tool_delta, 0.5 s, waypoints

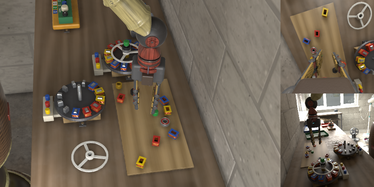R 51 897 824, -1 100 1, -100 -1 7, 37. Camera 984, 3 72 70, 100 -4 0

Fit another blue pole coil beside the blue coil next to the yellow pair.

R552404523501500559500
